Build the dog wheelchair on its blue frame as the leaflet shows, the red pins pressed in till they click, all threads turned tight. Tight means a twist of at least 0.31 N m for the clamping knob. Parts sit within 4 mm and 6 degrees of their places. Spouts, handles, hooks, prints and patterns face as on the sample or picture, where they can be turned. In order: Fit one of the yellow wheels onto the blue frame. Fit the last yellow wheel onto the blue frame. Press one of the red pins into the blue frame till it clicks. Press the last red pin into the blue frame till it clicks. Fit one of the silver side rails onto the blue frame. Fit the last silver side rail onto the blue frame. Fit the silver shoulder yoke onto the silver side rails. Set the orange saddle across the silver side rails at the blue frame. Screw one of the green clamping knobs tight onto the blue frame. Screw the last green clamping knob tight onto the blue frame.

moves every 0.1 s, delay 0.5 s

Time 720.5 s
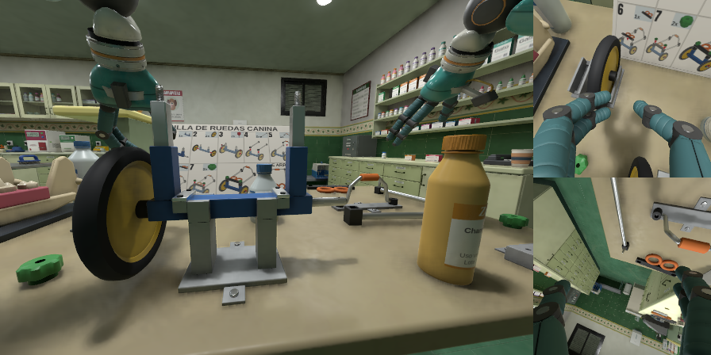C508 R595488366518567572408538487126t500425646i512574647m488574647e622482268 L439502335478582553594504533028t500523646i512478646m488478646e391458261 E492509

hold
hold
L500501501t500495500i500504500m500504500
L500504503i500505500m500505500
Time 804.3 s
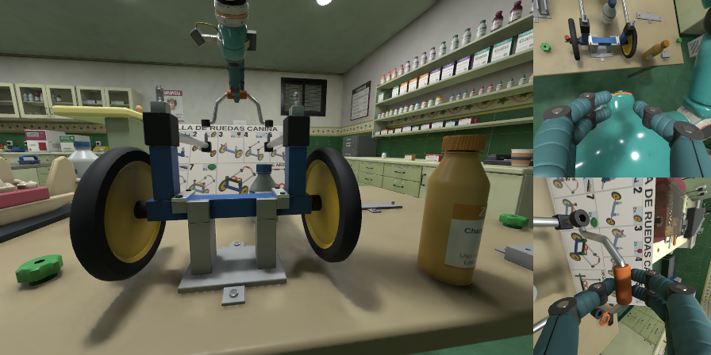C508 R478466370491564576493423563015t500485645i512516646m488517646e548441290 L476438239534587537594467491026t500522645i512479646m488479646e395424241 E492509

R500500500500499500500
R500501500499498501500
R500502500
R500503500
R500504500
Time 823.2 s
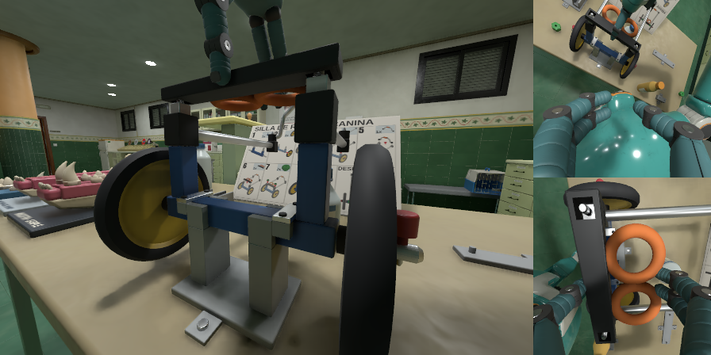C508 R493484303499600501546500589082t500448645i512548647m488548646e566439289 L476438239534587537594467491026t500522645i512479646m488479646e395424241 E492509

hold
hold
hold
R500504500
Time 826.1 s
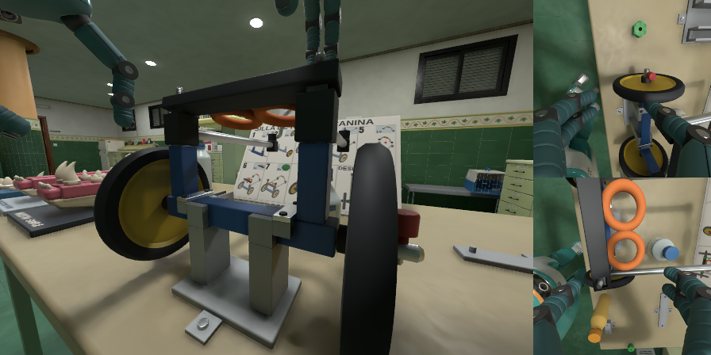C508 R511475296499600502546499589102t500440645i512559647m488559647e583435283 L450496295513598513550482585062t500540645i512461646m488461646e381457250 E492509

L487533529497484504500
R500500500 L491523520498488503500
L495514512499493501500
L498506506500497501500
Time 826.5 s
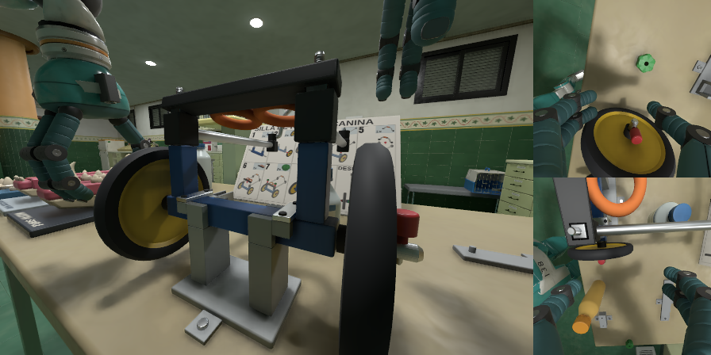C508 R529485289499600501546499589102t500440645i512559647m488559647e602441276 L443515312506600506520493598062t500540645i512461646m488461646e385466257 E492509

hold
hold
hold
L502504501t500495500i500505500m500505500
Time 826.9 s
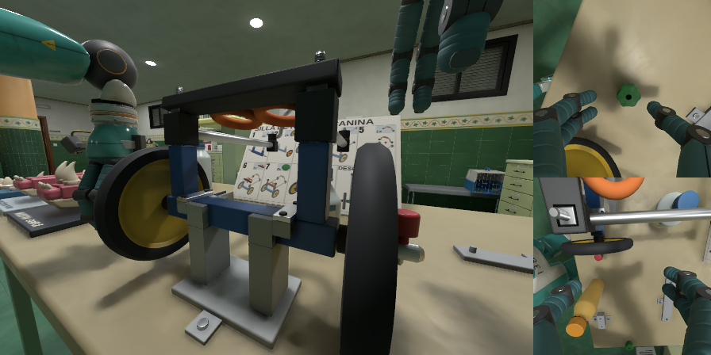C508 R531488288499600501546500589102t500440645i512559647m488559647e605442275 L437530324500600500496500600062t500540645i512461646m488461646e392473264 E492509

L504508503501500499500
L503513502t500495500i500505500m500505500
L501513501500500500500t500495500i500505500m500505500
L500511500t500495500i500505500m500505500
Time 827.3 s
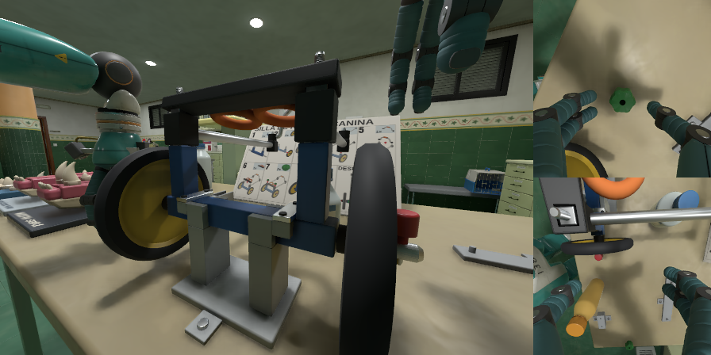C508 R531488288499600501546500589102t500440645i512559647m488559647e604442275 L436531325499600499493501600062t500540645i512461646m488461646e393474265 E492509

L500507500t500495500i500505500m500505500
Lt500495500i500505500m500505500
Lt500495500i500505500m500505500
Lt500495500i500505500m500505500
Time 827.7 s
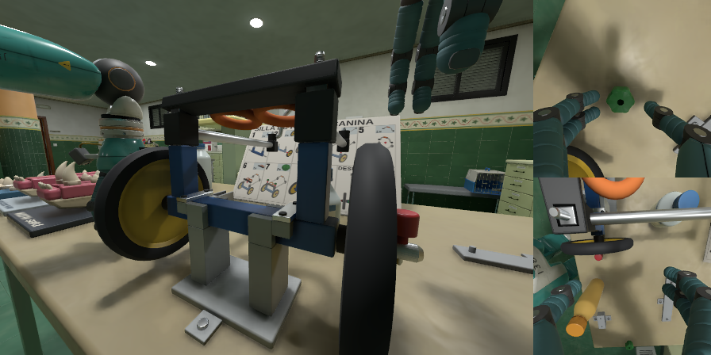C508 R531488288499600501546500589102t500440645i512559647m488559647e604443275 L437534326500600500493500600054t500536645i512465646m488465646e393475265 E492509

Lt500495500i500505500m500505500
Lt500495500i500505500m500505500
Lt500496500i500505500m500505500
Lt500495500i500505500m500505500
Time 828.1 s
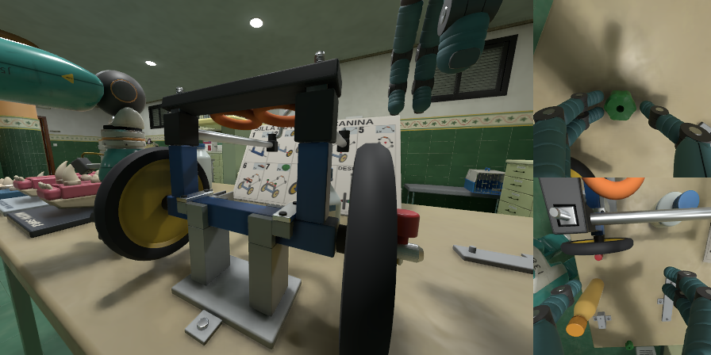C508 R531488288499600501546500589102t500440645i512559647m488559647e604442275 L438538326500600500494500600043t500530645i512470646m488470646e393477265 E492509

Lt500501500i500499500m500501500
Lt500494498i500504499m500504499
Lt500488496i500509497m500508497
Lt500483494i500513496m500512496
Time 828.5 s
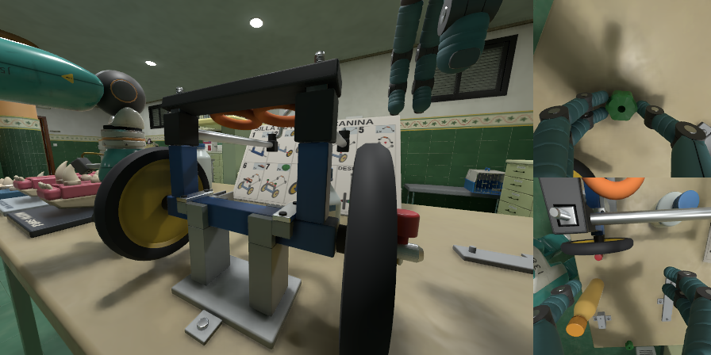C508 R531488288499600501546500589102t500440645i512559647m488559647e604443275 L438538326500600500494500600031t500524645i512476646m488476646e393477265 E492509

hold
L500499500i500514496m500512497
L500495500
L500489500
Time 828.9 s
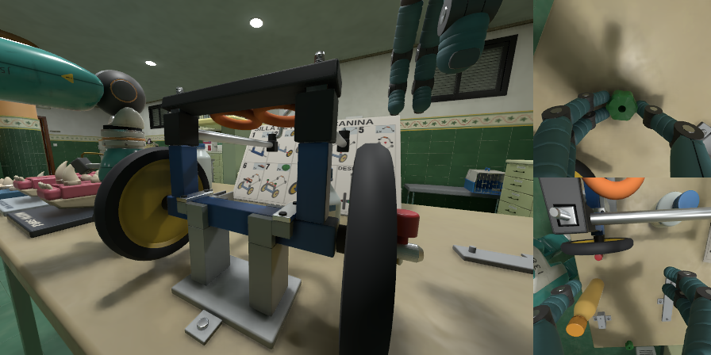C508 R531488288499600501546500589102t500440645i512559647m488559647e604443275 L438538326500600500494500600029t500523645i512477647m488478647e393477265 E492509

L502479499500498500500
L504469498500495500500
L508458496500489500500
L512451493500483500500e505473501
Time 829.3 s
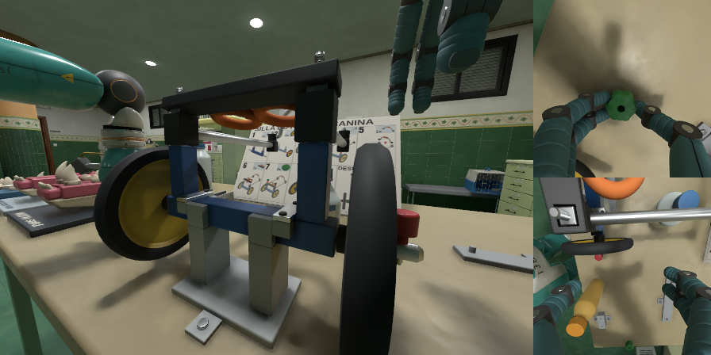C508 R531488288499600501546500589102t500440645i512559647m488559647e604443275 L438538326500600500494500600026t500521645i512478646m488479646e393477265 E492509

L515446491500479500500e507470501
L517445490500476500500e510471501
L518445490500476500500e512470501
L518444490500476500500e515465500
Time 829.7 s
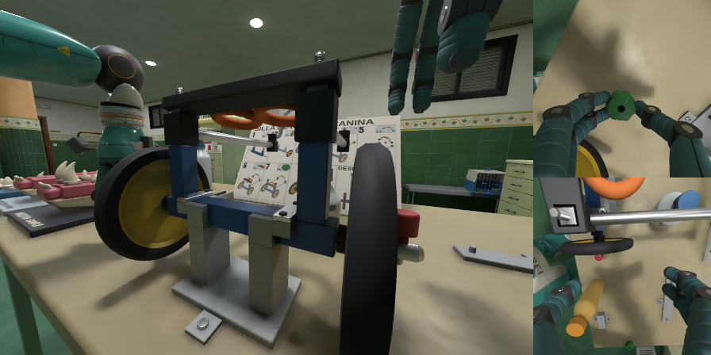C508 R531488288499600501546500589102t500440645i512559647m488559647e604442275 L438529326500600500490500600026t500521645i512478646m488480646e393473265 E492509

L517446490499476500500e517459497
L518445489499476500500e519456494
L523455486500476500500e519462494
L529467483500476500500e519468494
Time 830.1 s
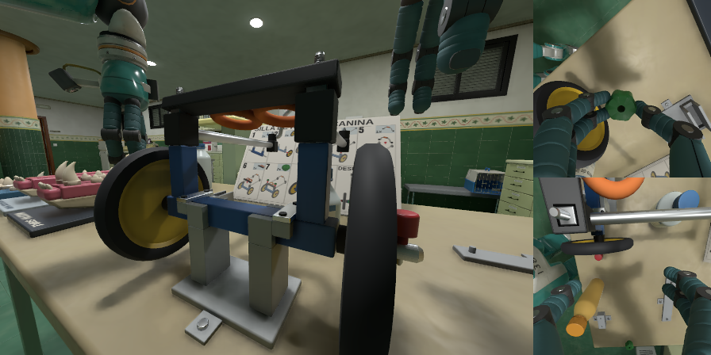C508 R531488288499600501546500589102t500440645i512559647m488559647e604443275 L445504321500600500457500590026t500521645i512478646m488480646e396461265 E492509

L536483479500477500500e518477497
L540495477500479500500e517485500
L532502481500484500500e513492502
L521501488500489500500e509493500
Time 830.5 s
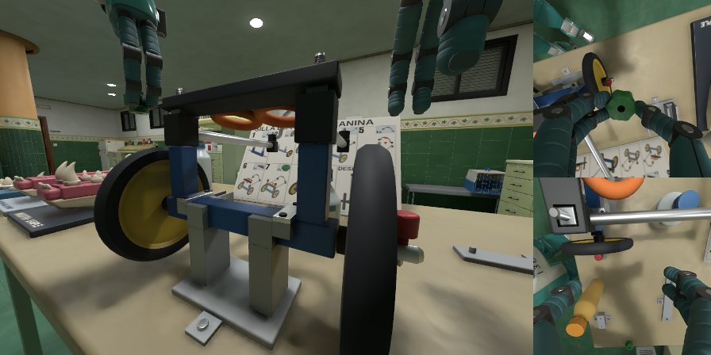C508 R531489288499600501546500589102t500440645i512559647m488559647e604443275 L453481316499600499428500570026t500521645i512478646m488480646e403444264 E492509

L509501494
hold
hold
hold
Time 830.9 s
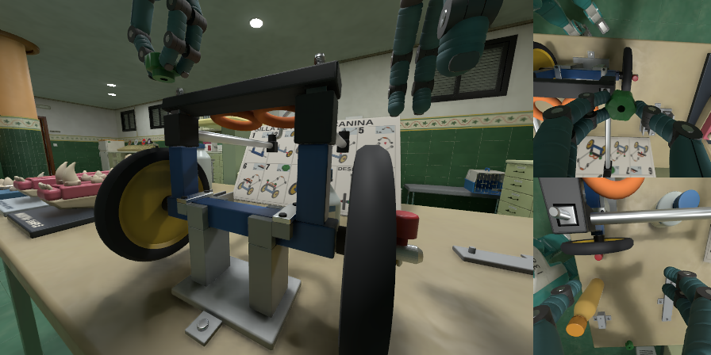C508 R531489288499600501546500589102t500440645i512559647m488559647e604443275 L466475308499600499411499546026t500521645i512478646m488480646e411434263 E492509

L501502501499498499500
L501505501499497499500
L500506501499496499500
L500505501
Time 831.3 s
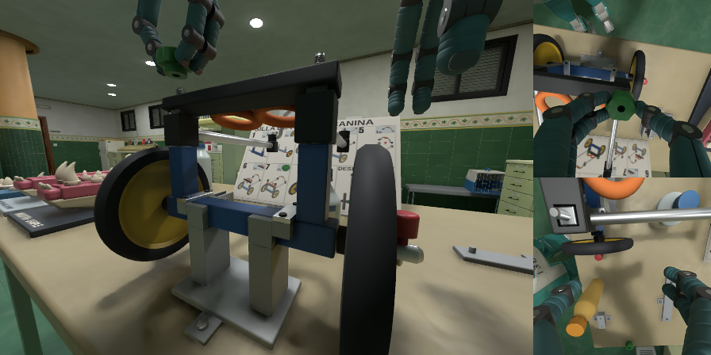C508 R531489288499600501546500589102t500440645i512559647m488559647e604443275 L472475305499600499407499537026t500521645i512478646m488480646e413432262 E492509

L500503501500498500500
hold
hold
hold
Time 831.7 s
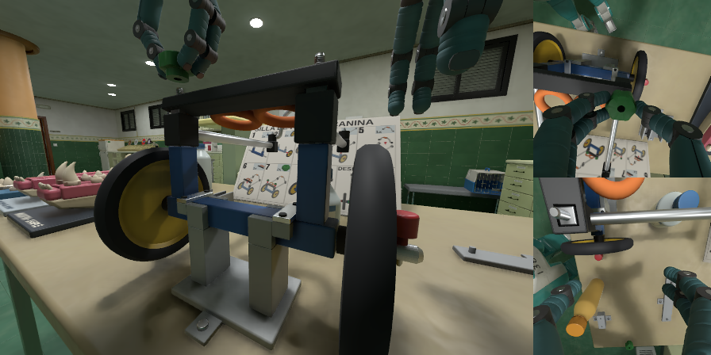C508 R531489288499600501546500589102t500440645i512559647m488559647e604443275 L472476305500600498406501534026t500521645i512478646m488480646e413433263 E492509

L500501500
L500502499500499500500
L500502499
L500502500
L500503501
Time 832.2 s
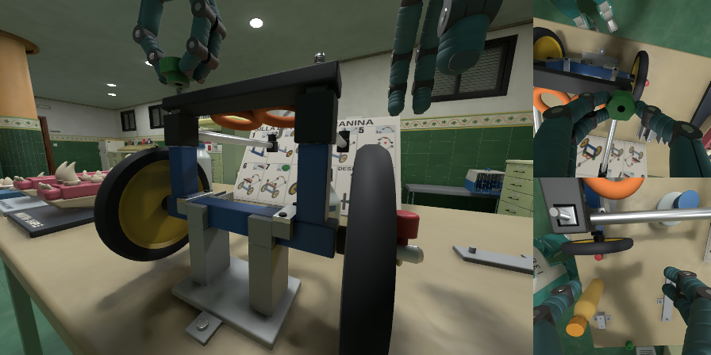C508 R531489288499600501546500589102t500440645i512559647m488559647e604443275 L472477306500600498405501532026t500521645i512478646m488480646e413433263 E492509

L500504500
L501505500
L500504500
L500503500
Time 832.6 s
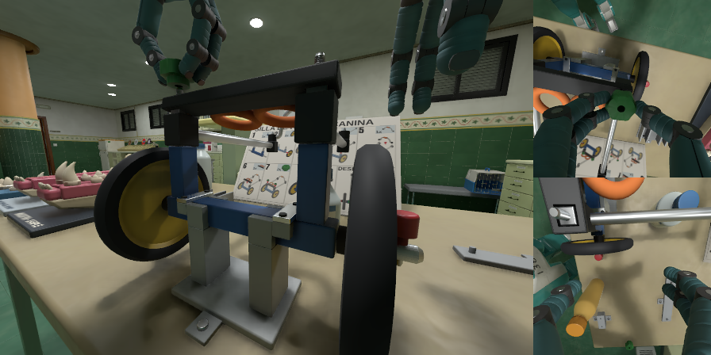C508 R531489288499600501546500589102t500440645i512559647m488559647e604443275 L472478305500600498405501531026t500521645i512478646m488480646e412433263 E492509

hold
L500500500
hold
L500500500
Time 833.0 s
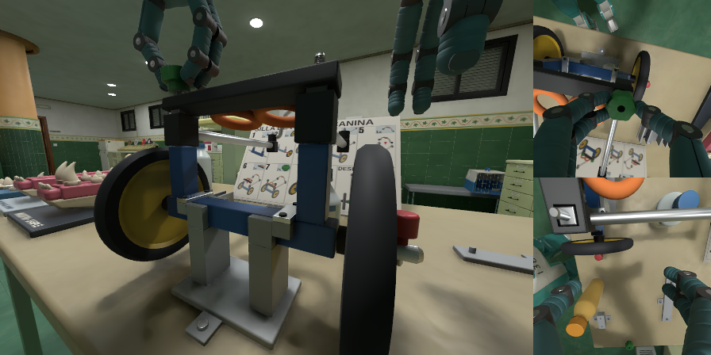C508 R531489288499600501546500589102t500440645i512559647m488559647e604443275 L472480305500600498405501531026t500521645i512478646m488480646e412434263 E492509

L500502500
L500504500
L500504500
L500504501
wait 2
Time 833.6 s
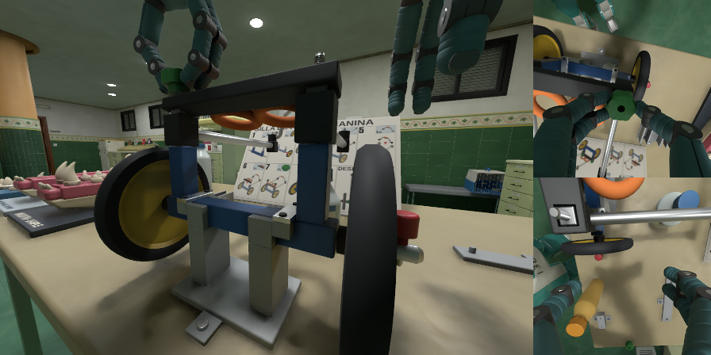C508 R531489288499600501546500589102t500440645i512559647m488559647e604443275 L472480305500600498405501531026t500521645i512478646m488480646e412434263 E492509

hold
L500501500500512500500
L501501500500525500500
L501501501500539500500
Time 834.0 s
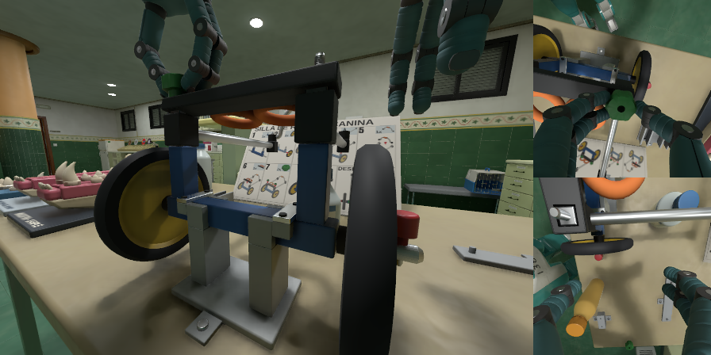C508 R531489288499600501546500589102t500440645i512559647m488559647e604443275 L472482305500600498405501531026t500521645i512478646m488480646e412435264 E492509

L501501501499550500500
L501501500499556500500
L501501500500557500500
L501501500500557500500
L501501500500556500500e501503502
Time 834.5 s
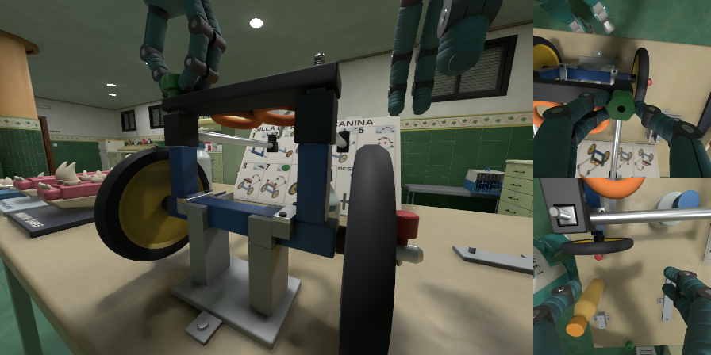C508 R531489288499600501546500589102t500440645i512559647m488559647e604443275 L472482305500600498412501547026t500521645i512478646m488480646e412436264 E492509

L501501500500556499500e500498499
L501501500500557499500
L501501500500557500500e500499500
L501501500500556500500
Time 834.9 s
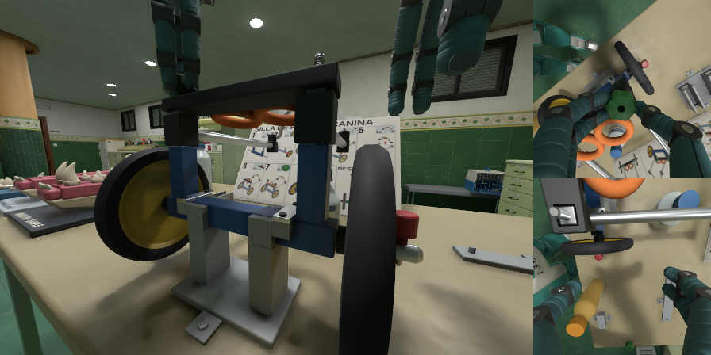C508 R531489288499600501546500589102t500440645i512559647m488559647e604443275 L473482305499600497470502595025t500521645i512478646m488480646e412440267 E492509

L501501500500556500500e498504501
L500501500499557499500e498499498
L500501500499557499500
L500501500500556499500e497504501
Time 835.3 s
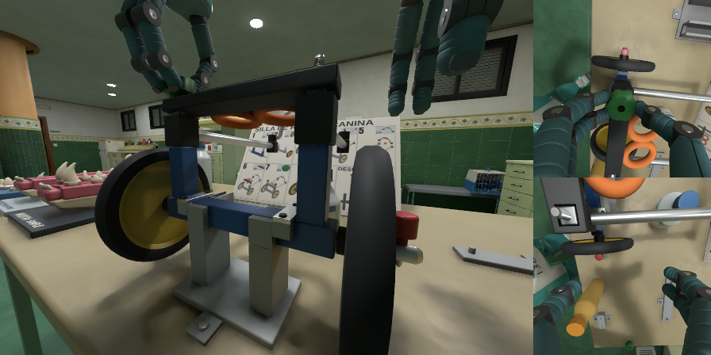C508 R531489288499600501546500589102t500440645i512559647m488559647e604443275 L473482305498600498541502591026t500521645i512478646m488480646e412442268 E492509

L500501500500557499500e497500499
L500501500500557500500
L500501500500556500500e498504501
L500501501499556499500e498500499
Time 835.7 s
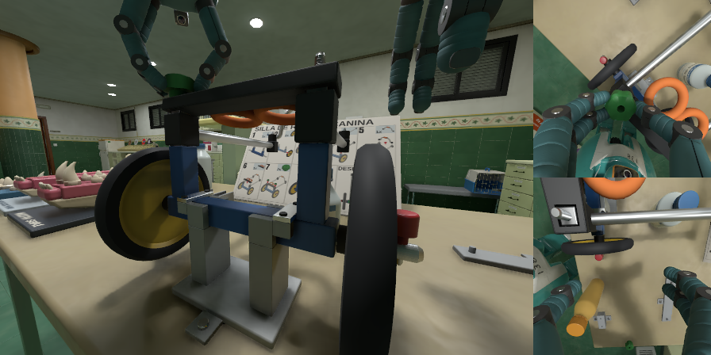C508 R531488288499600501546499589102t500440645i512559647m488559647e605443275 L473482304498600499598502521025t500521645i512478647m488480646e412442267 E492509

L500501501499557499500
L500501501500557500500e499503501
L500501501500557500500e500497499
L501501501499557500500
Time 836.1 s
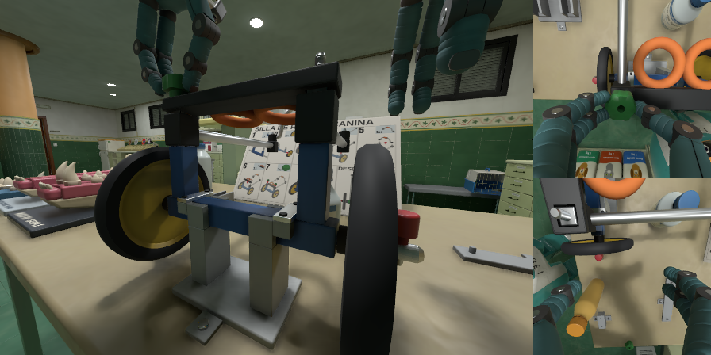C508 R531488288499600501546500589102t500440645i512559647m488559647e604443275 L472482304499600501581501442025t500521645i512478647m488480646e410442267 E492509

L501501501499556500500
L501501501499554499500
L501501501499545499500
L501501501500533500500
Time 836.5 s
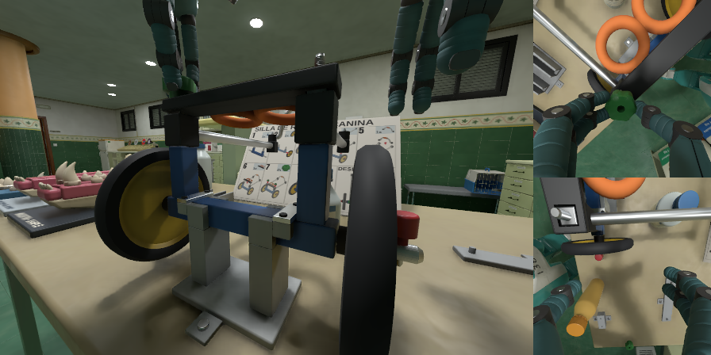C508 R531489288499600501546500589102t500440645i512559647m488559647e604443275 L472482304500600500512500401025t500521645i512478647m488480646e410443267 E492509

L500501500500518500500e501508504
hold
hold
L500501500
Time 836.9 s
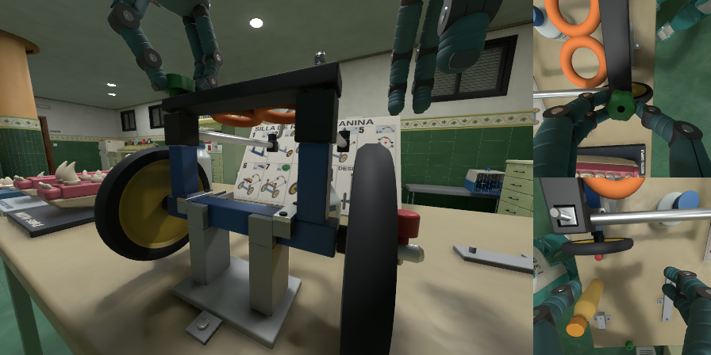C508 R531488288499600501546500589102t500440645i512559647m488559647e604443275 L472482305500600499443500418025t500521645i512478647m488480646e410446268 E492509

Lt500489497i500511497m500508497
Lt500496499i500504499m500503499
L500500500t500501500i500499500m500499500
Lt500502500i500498500m500498500
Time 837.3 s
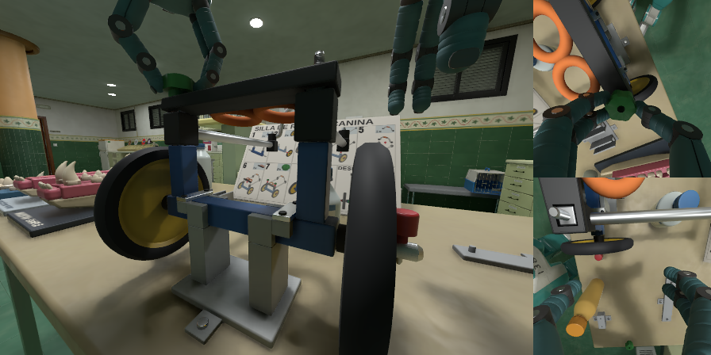C508 R531488288499600501546500589102t500440645i512559647m488559647e604442275 L472482305501600499415500447025t500521645i512478647m488480646e410448270 E492509

L500500500500498500500t500503500i500497500m500497500
L500500499500488500500t500504500i500496500m500496500
L500500499500475500500t500508500i500493500m500490500
L501500499501459501500m500492500e498484492
L501500499501447501500
L501499499501442500500i500499500e499484492
L501500499500441500500
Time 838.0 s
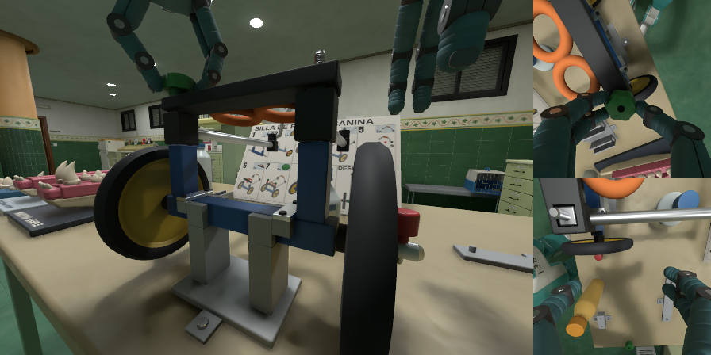C508 R531488288499600501546500589102t500440645i512559647m488559647e604442275 L472482305501600499416500446030t500524645i512475647m488478646e410448270 E492509

L501499499500441500500
L501500499501441500500e501488494
L501500500501440500500
L502500500501440500500
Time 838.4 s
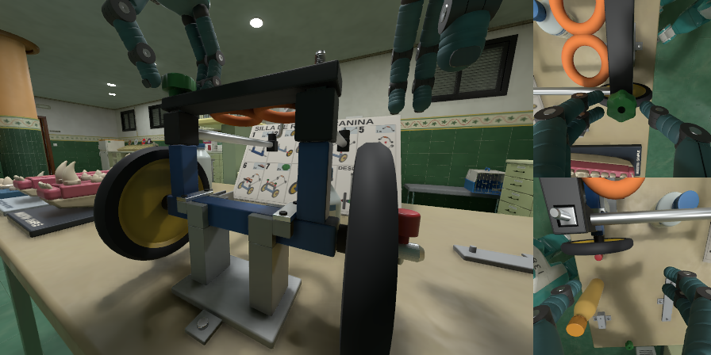C508 R531488288499600501546500589102t500440645i512559647m488559647e604442275 L472482305500600500457500410045t500531645i512469647m488469647e410443268 E492509

L502501500500441500500e504487494
L501500500500441500500
L501499501501440500500
L501500501501440501500
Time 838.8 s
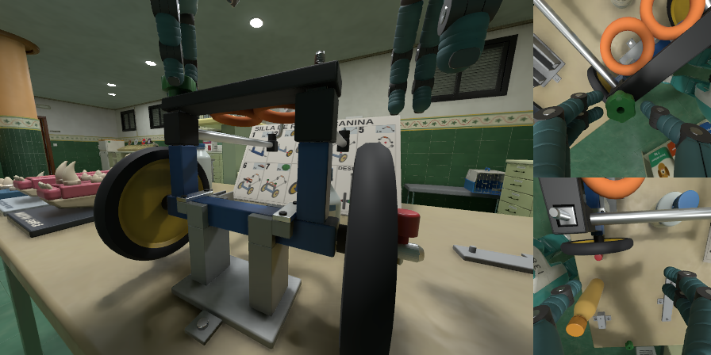C508 R531488288499600501546500589102t500440645i512559647m488559647e604442275 L472482304499600500542500409046t500532645i512469647m488469647e410439265 E492509

L501500502500441501500e507487494
L501500502500441500500
L500500501501441500500
L500500501501441500500
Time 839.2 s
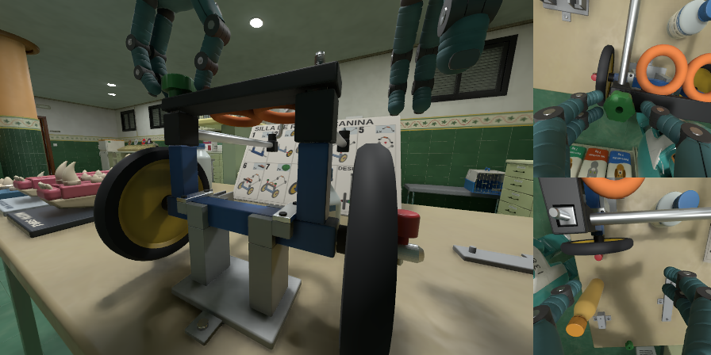C508 R531488288499600501546500589102t500440645i512559647m488559647e604443275 L473482304499600500597501475046t500532645i512469647m488469647e412433263 E492509

L499500501501441500500
L499500501500441501500
L499500501500441501500
L499500501500440500500
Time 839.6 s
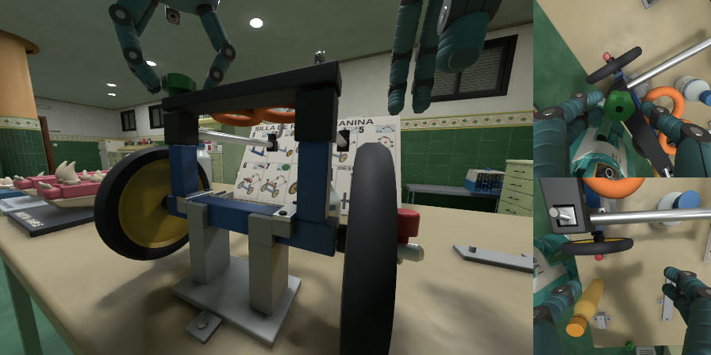C508 R531488288499600501546500589102t500440645i512559647m488559647e604443275 L473482305498600499587502549046t500532645i512469647m488469647e415428261 E492509

L499500501501440500500
L499500500501441501500e508485489
L499500499500441501500
L499499499500441500500
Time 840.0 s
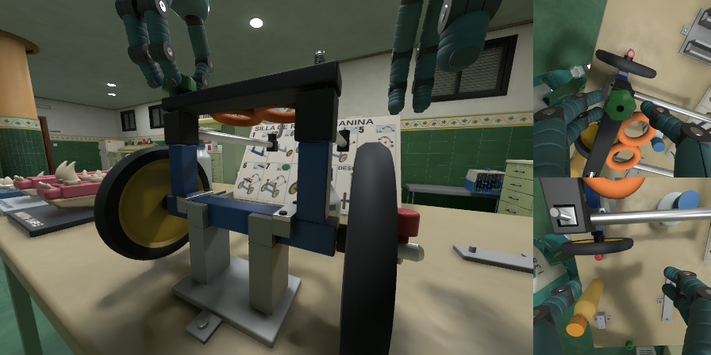C508 R531488288499600501546500589102t500440645i512559647m488559647e604442275 L473482305498600498518502598046t500532645i512469647m488469647e417424258 E492509

L498501499501441500500
L498500499501443501500
L499500499500453501500e511487489
L500500499500466500500
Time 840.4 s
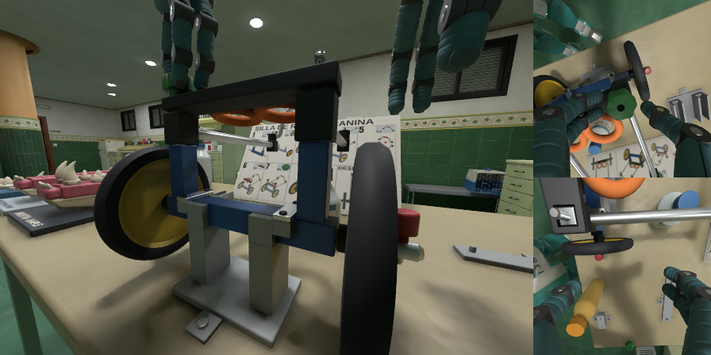C508 R531488288499600501546500589102t500440645i512559647m488559647e604442275 L473482306499600498427501569046t500532645i512469647m488469647e419419255 E492509

L501500500500482500500
L500501500500494500500
hold
hold
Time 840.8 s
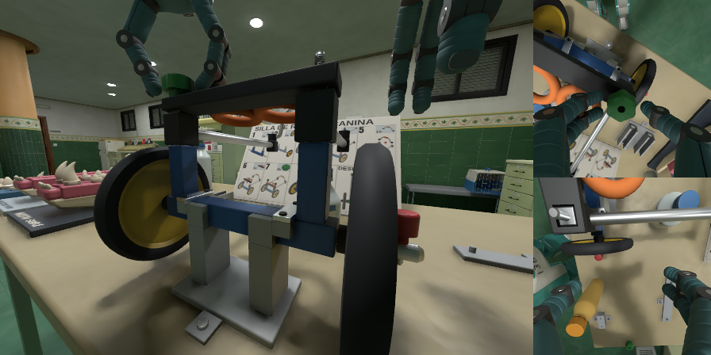C508 R531488288499600501546500589102t500440645i512559647m488559647e604443275 L472482305500600498401500489046t500532645i512469647m488469647e423414251 E492509

L499499499t500496500i500505500m500504500
L498499499m500505500
Lt500495500i500505500m500505500
Lt500495500i500505500m500505500
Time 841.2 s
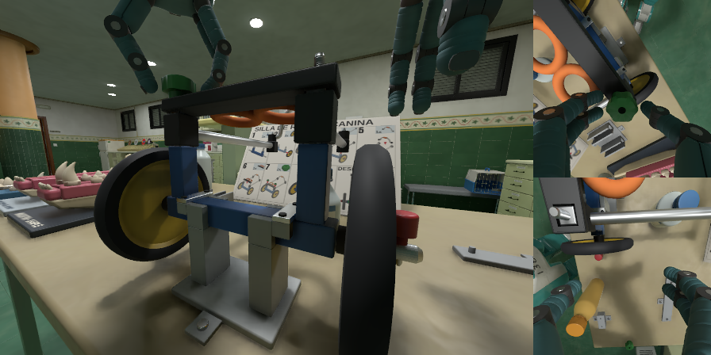C508 R531489288499600501546500589102t500440645i512559647m488559647e604443275 L472482305501600498409500458046t500532645i512469647m488469647e425411249 E492509

Lt500496500i500501500m500505500
L500500500500502500500t500496500m500505500
L499500500500511500500t500496500m500501500
L499500501500524500500t500496501m500499500
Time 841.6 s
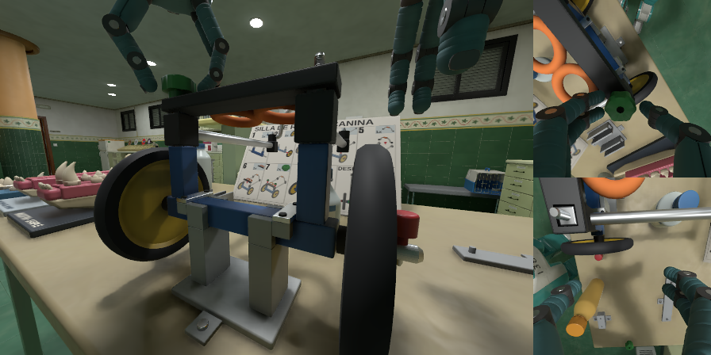C508 R531488288499600501546500589102t500440645i512559647m488559647e604443275 L471482305501600499409500458041t500529645i512472647m488471647e425411248 E492509

L500501501499539500500t500496501m500499500
L500501501499550500500t500497499i500504499m500504499
L500500502500555499500t500492497i500508498m500509498
L501500502500556499500t500487494i500512496m500513496
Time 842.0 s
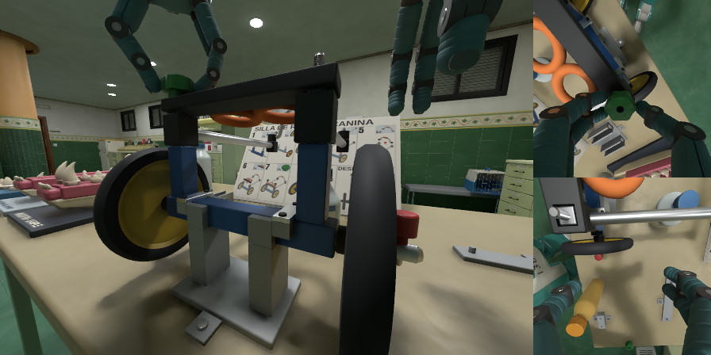C508 R531489288499600501546500589102t500440645i512559647m488559647e604443275 L471482305501600499409500459032t500524645i512474647m488476647e425411248 E492509

L501500502500556500500t500485494i500512497m500514496
L501500501499556500500t500487495i500510498m500513497e496511509
L501500501499557500500
L501500501500557500500
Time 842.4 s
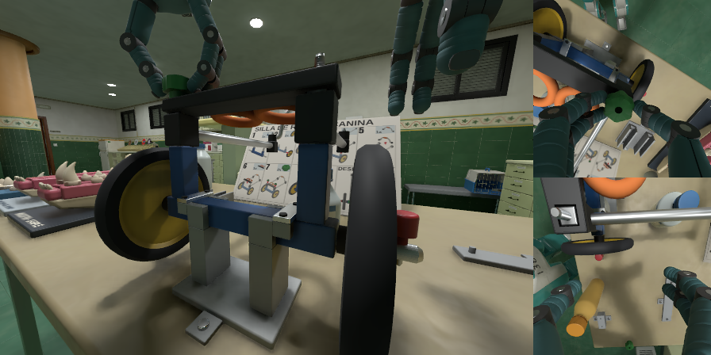C508 R531488288499600501546500589102t500440645i512559647m488559647e604443275 L471482305500600498401500511030t500521646i512474647m488475647e421415252 E492509

L501500500500556499500
L500500500499556499500
L500500500499557500500t500490497i500507498m500510497e496509505
L501500500500557500500
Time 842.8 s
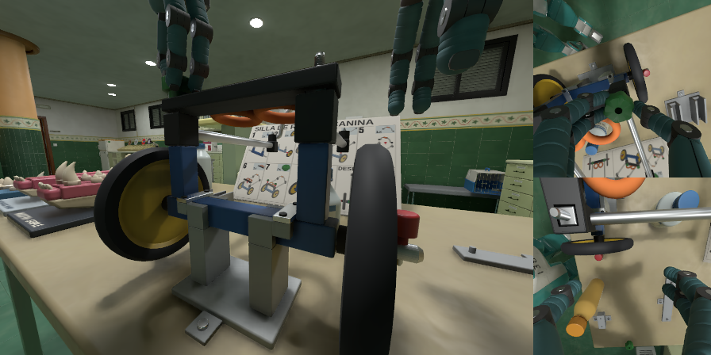C508 R531488288499600501546500589102t500440645i512559647m488559647e604443275 L472482306499600498441501581026t500520645i512477646m488477646e418421256 E492509

L501500499500557500500t500488496i500508498m500512497
L500500499500556499500t500486494i500509497m500513496
L499500499500556499500t500489496i500507498m500510497
L499500499500557500500t500487496i500508498m500511497e496510505
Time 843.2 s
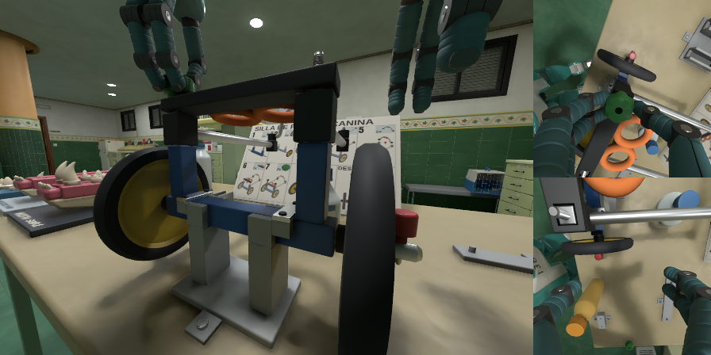C508 R531488288499600501546500589102t500440645i512559647m488559647e604442275 L472482306499600498520502598026t500520645i512477646m488477647e415426259 E492509

L499500499500557500500t500485495i500509498m500512497
L499500500499556500500t500484494i500510497m500513496
L498500500499556500500e497509504
L498500500500557500500i500509497
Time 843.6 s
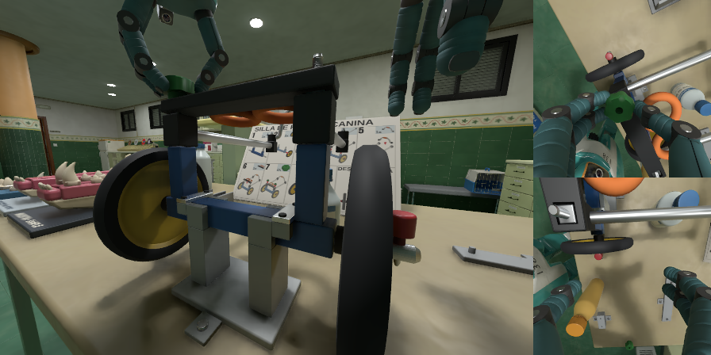C508 R531489288499600501546500589102t500440645i512559647m488559647e604443275 L472482305498600499581502559026t500521645i512478646m488477647e413431262 E492509

L498500500500557500500
L497500500500556500500
L497501501499556500500
L497501501499557500500e499509504
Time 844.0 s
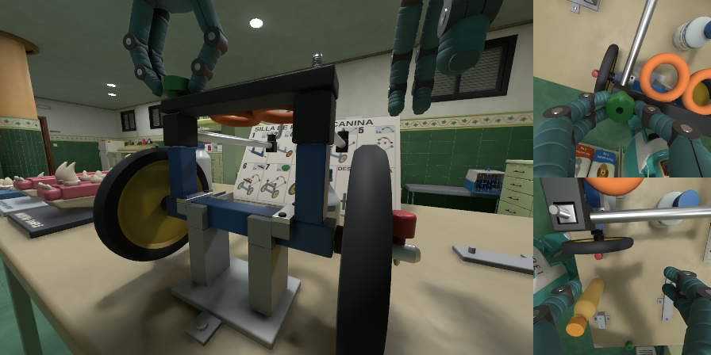C508 R531489288499600501546500589102t500440645i512559647m488559647e604443275 L473482305499600500595501469026t500521645i512478646m488478647e411436264 E492509

L498500501500557500500
L498500502500554500500
L498501502500545500500
L498500502500533500500
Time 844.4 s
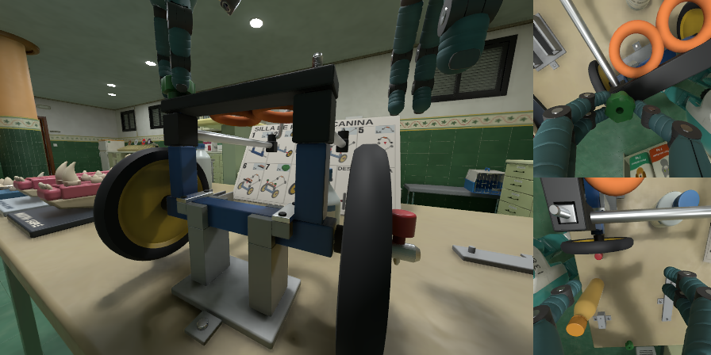C508 R531488288499600501546500589102t500440645i512559647m488559647e604443275 L472482304500600500541500409026t500521645i512479646m488478647e410440266 E492509

L499500502500518500500
hold
hold
L500500501t500488496i500507498m500510497
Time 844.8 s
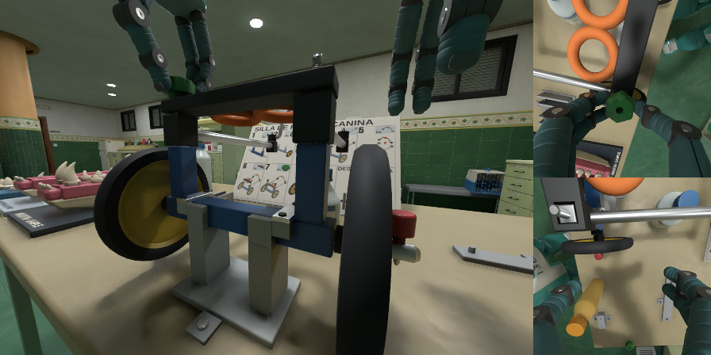C508 R531488288499600501546500589102t500440645i512559647m488559647e604443275 L472482304501600500469500405026t500521645i512479646m488478647e409445268 E492509

L500499500t500496499i500502499m500503499
Lt500501500i500499500m500499500
L500500500500497500500t500502500i500498500m500498500
L500500500500488500500t500503500i500497500m500497500
